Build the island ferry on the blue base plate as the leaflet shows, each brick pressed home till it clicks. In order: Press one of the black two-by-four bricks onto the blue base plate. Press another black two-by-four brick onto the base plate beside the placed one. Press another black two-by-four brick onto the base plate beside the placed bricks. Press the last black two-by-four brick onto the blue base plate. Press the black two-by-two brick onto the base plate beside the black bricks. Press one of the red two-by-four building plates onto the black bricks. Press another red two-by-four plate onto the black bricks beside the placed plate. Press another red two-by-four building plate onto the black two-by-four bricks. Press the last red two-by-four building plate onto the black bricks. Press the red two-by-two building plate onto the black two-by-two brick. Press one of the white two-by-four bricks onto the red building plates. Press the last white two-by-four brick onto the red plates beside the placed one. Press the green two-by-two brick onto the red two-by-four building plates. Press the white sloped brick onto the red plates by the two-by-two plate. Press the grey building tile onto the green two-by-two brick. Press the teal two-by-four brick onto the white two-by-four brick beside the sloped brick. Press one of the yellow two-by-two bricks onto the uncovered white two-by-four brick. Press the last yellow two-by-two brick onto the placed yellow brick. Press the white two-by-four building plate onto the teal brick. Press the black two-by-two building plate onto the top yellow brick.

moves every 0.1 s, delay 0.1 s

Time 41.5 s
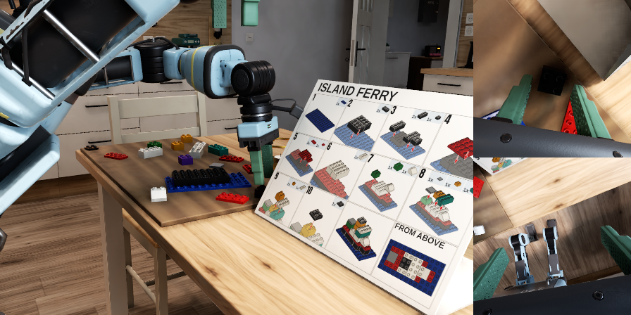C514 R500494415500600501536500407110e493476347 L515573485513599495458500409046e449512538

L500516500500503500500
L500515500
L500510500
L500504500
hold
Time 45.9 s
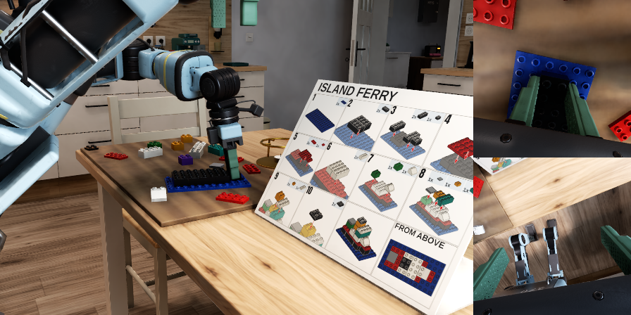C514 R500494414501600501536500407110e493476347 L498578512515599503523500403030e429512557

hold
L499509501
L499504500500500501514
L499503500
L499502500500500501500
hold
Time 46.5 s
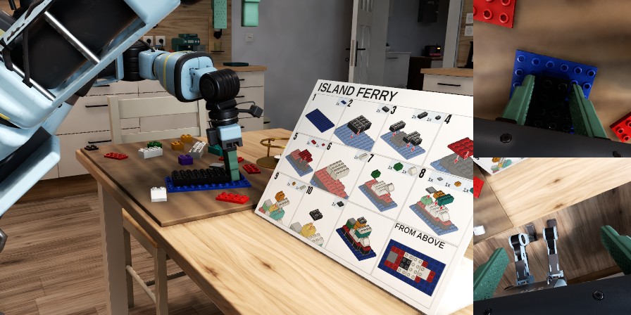C514 R500494415500600501536500407110e493476347 L498579512514599503524500403044e429512557

L500498500
L497489502500502501500e497492501
L494480500500506501495e495486502
L494478482500512502500
L495482461499519504500
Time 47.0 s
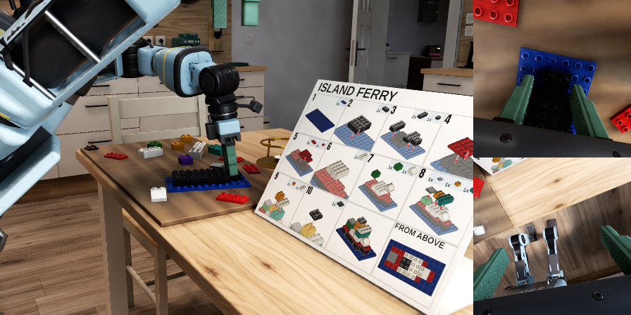C514 R500494415500600501536500407110e493476347 L496573511513599503518500402039e429508557

L498488447500525506500
L501494444501528507500
L503501451501527506500e532499468
L504506461501523505500e525502471
L505510474501516503500e518504478
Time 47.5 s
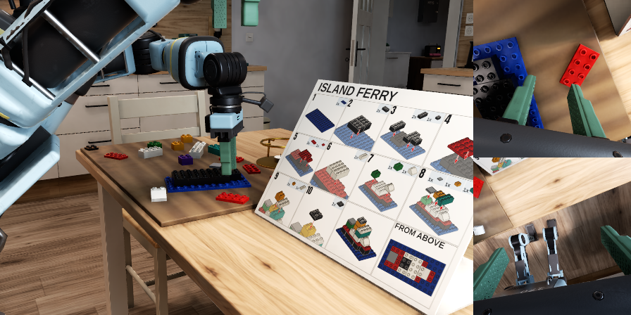C514 R500494415500600501536500407110e493476347 L497569485503600500472501404039e445507542

L505511485500510502500
L503508494
hold
hold
hold
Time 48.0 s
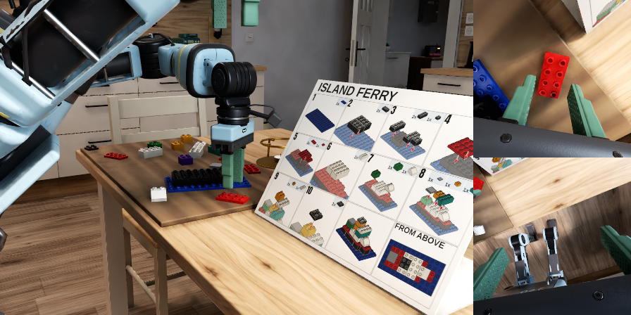C514 R500494415500600501536500407110e493476347 L498573479500600500460500408039e448509538

L500510500
L499520501500500499500
L499518501
L500509500
hold
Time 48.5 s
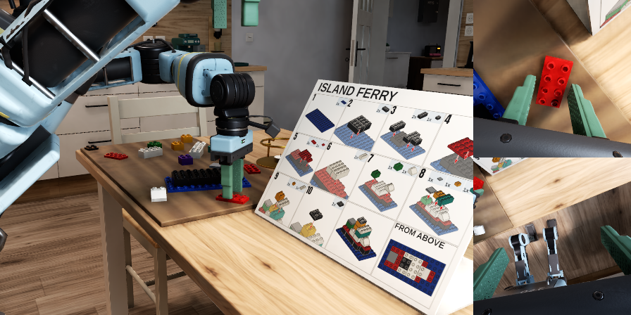C514 R500494415500600501536500407110e493476347 L498579480501600500460500408039e448512538

hold
hold
hold
L499501500500500501473
hold
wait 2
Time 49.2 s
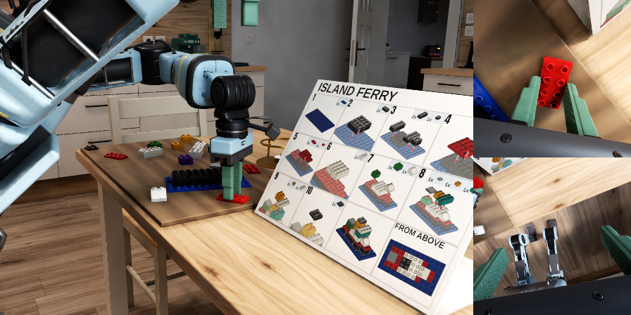C514 R500494415500600501536500407110e493476347 L498580479500600500460500408025e448513538

hold
hold
L496488504500497500500
L490477511500494500500
L478474524500488500500e478481525
L466478537500481500500
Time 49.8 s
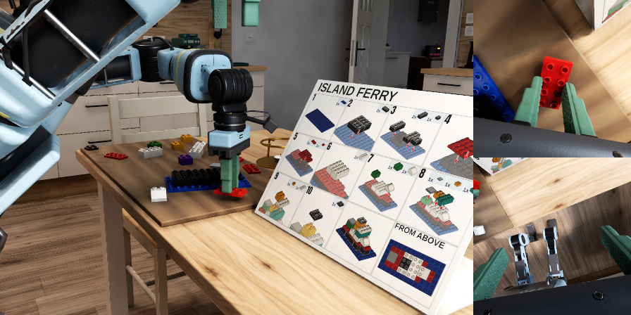C514 R500494415500600501536500407110e493476347 L495574483500600500466500406025e443508544

L459482545500475500500
L457486546500472501500
L461492541500473501500e453494533
L468497534500477501500
L480506522500484501500
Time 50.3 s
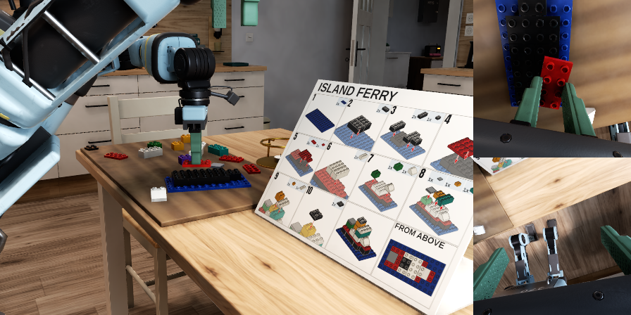C514 R500494415500600501536500407110e493476347 L474566504501600500511500401025e418504562

L490512512501490501500
L497510505
L499504501500498500500
hold
hold
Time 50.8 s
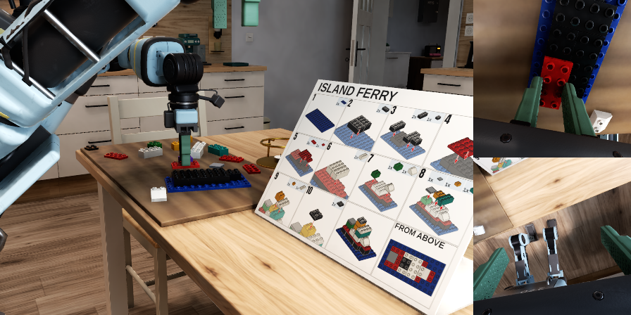C514 R500494415500600501536500407110e493476347 L469570509500600500524500403025e415506564

L501502500500501500500
L502505500
L502507500
L501506500
hold
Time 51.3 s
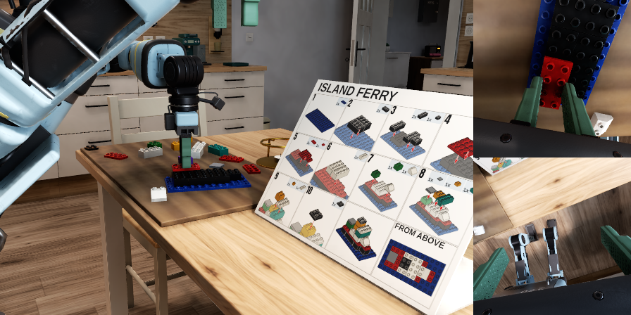C514 R500494415500600501536500407110e493476347 L470572509500600500524500403025e416508564

L500501500
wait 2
L500501500
L499502500
L498502500
L496503500
L497507500
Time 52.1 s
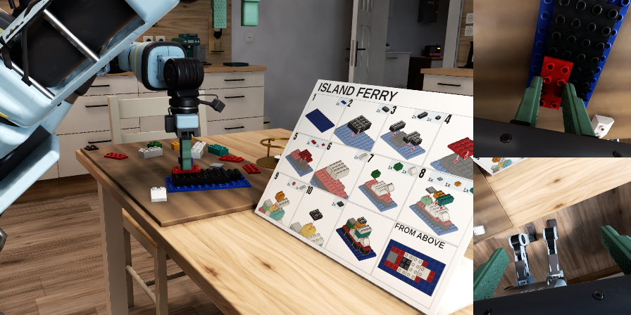C514 R500494415500600501536500407110e493476347 L470572509500600500524500403025e416508564

L498511501
L498516501
L497519502
L497517502
hold
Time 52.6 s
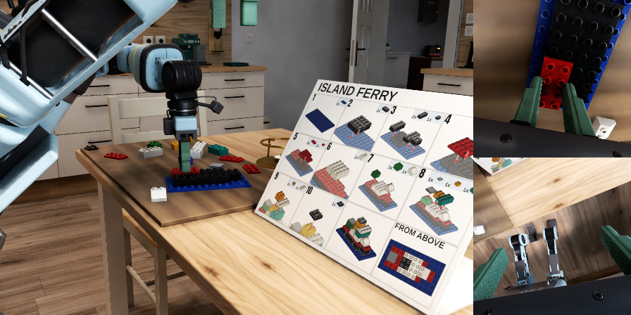C514 R500494414501600501536501407110e493476347 L469574509502600500524500403025e415509565

hold
L498509501
L498503501500500502513
L498501500
hold
hold
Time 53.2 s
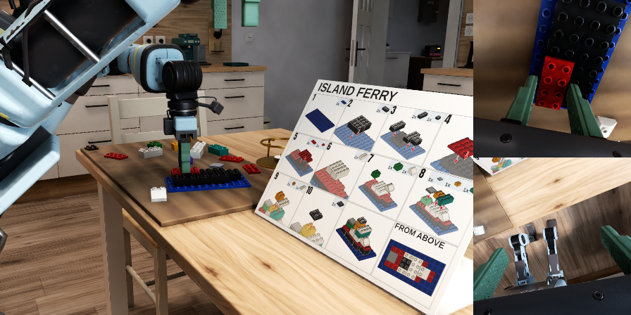C514 R500494415500600501536500407110e493476347 L469574509500600500524500403038e416509565

L501498501
L505490503e499491499
L512482507500500499534
L525483516
L538489525
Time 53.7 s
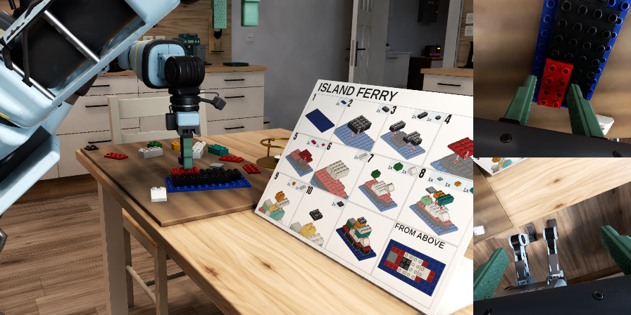C514 R500494415500600501536500407110e493476347 L473569511501600500524500403046e416506564

L546495530
L549498531e520502489
L551500533e524502486
L549502532e525503484
L543506528500499500500e524506483
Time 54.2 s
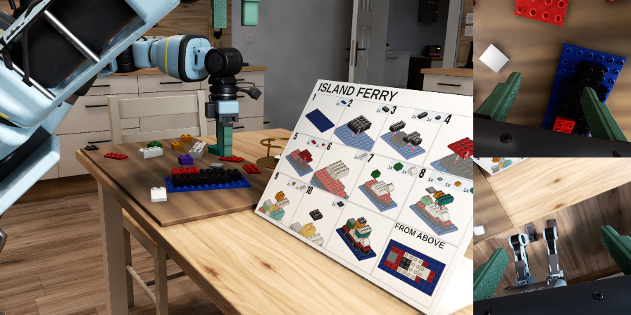C514 R500494415501600501536500407110e493476347 L497567528500600500524500403072e427507558

L534510522e521508485
L521512514
L510514507501500499500
L504510502
hold
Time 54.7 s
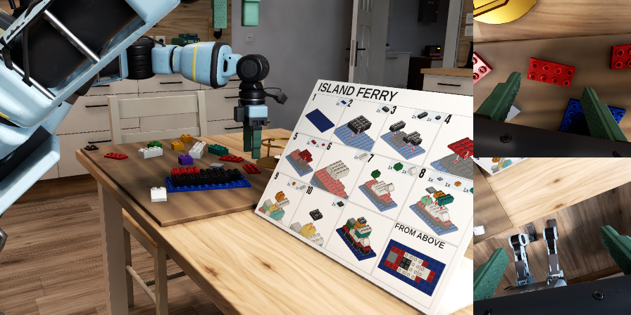C514 R500494415500600501536500407110e493476347 L509572537500600500525500403072e434511553

hold
hold
L499511501
L498521501
L498520500
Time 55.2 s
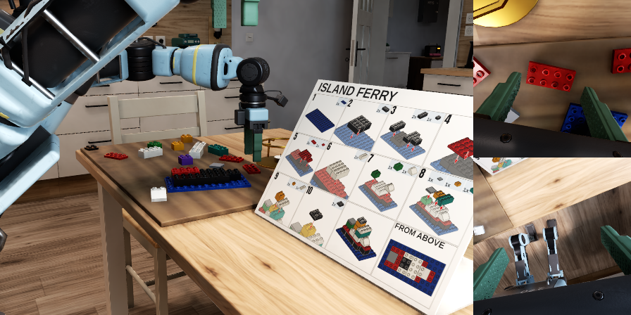C514 R500494415500600501536500407110e493476347 L509576537500600500524500403072e434514554

L499509500
hold
L500500500
hold
hold
hold
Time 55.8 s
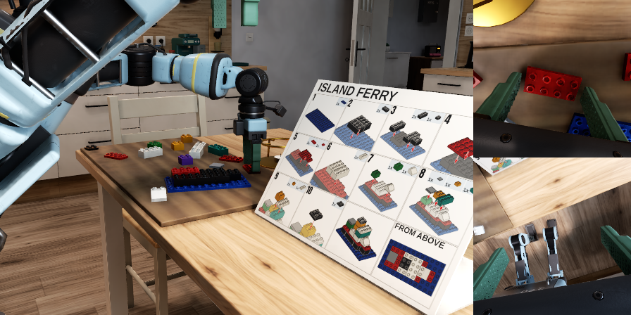C514 R500494415500600501536500407110e493476347 L509580537500600500524500403072e434515554

L501501500500500500473
hold
hold
hold
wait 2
L500491500
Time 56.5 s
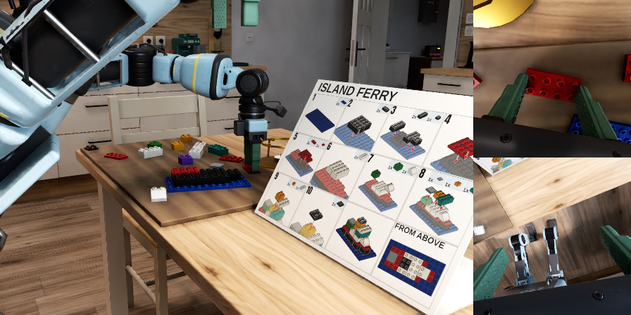C514 R500494415500600501536500407110e493476347 L509580537500600500524500403057e434515554

L498483499500502500500
L491479492500509500500
L483482484500518500500e489487507
L475485476500527500500e486488509
L469489471500534500500e486491510
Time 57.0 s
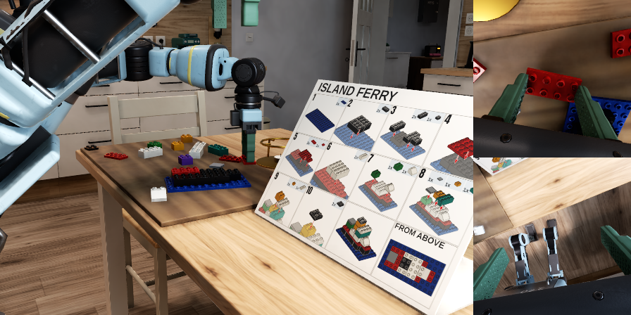C514 R500494415500600501536500407110e493476347 L505571532501600500506500400057e430510557

L467492469500538500500
L467493468500539501500
L466493468500539501500
L466493468500538501500e491495505
L466495468500538501500e495494502
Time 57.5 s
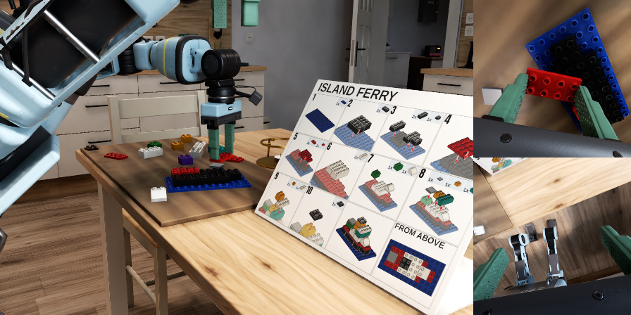C514 R500494415500600501536500407110e493476347 L487567515501600501440501420057e423507560

L467496468500538501500e498497501
L471500473500534500500e499501501
L477504479499528500500e501502499
L486509487499520501500e502503499
L494510494500512501500
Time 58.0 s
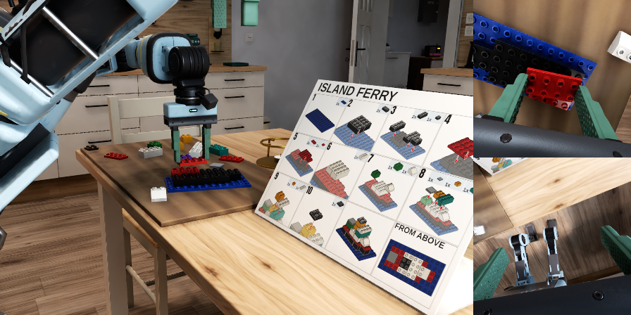C514 R500494415500600501536500407110e493476347 L472567500501600500405501469057e423507560

L499507498500505500500
hold
L500501500500500500500
hold
hold
L500504502
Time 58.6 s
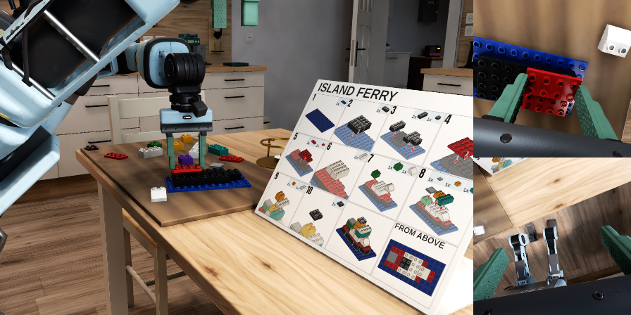C514 R500494415500600501536500407110e493476347 L472569500500600500403500476057e424508560

L500508503
L500509503
L500507501
hold
hold
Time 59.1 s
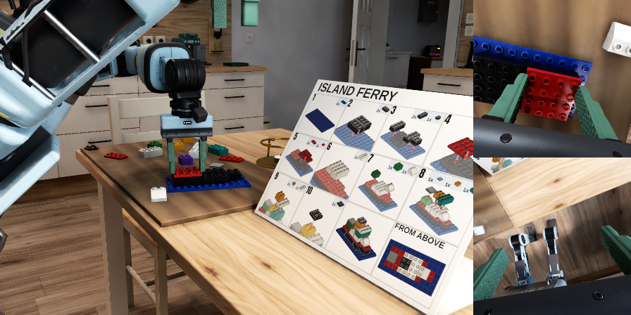C514 R500494415500600501536500407110e493476347 L472572500500600500403500476057e423510561

hold
L500501500
L499501501
L499501502
L499502504
L499506503
L499510502
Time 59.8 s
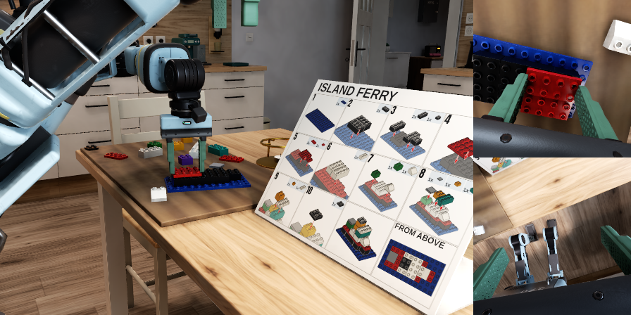C514 R500494415500600501536500407110e493476347 L471573501501600500403501476057e422510561

L499515502
L498518502
L498517502
hold
hold
L499508501
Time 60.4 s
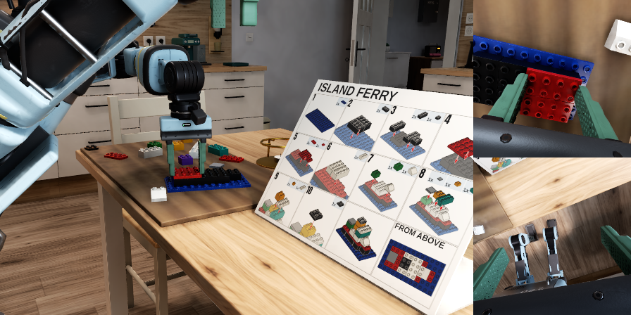C514 R500494414501600501536501407110e493476347 L471574501501600500403501476057e422511561

L499502501500500501513
L499500501
hold
hold
L500498501
